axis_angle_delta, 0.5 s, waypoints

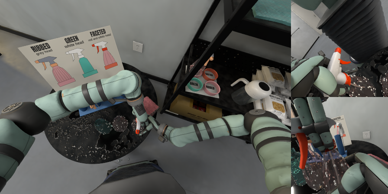R 442 -60 68, 0 87 -50, 100 0 -1, 81, tips 13 -11 103, 17 90 104, 3 90 105. L 445 -58 154, -1 2 -100, 88 48 0, 26, tips 12 -18 104, 17 -57 105, 3 -58 105. Base. Head -12 34. Camera 335 -19 636, 41 -16 -90, -17 -98 10

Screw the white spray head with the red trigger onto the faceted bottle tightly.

right position: 0.0 0.1 -0.1; rotation: -0.01 -0.01 -1.00 24.1; thumb: 0.0 0.0 0.0; index: 0.0 0.0 0.0; middle: 0.0 0.1 0.0
left position: -0.1 0.0 0.0; rotation: 0.00 0.00 1.00 62.3; gripper: 1.2; thumb: 0.2 -2.7 -0.9; index: -0.1 1.8 -0.6; middle: 0.1 1.0 -0.3
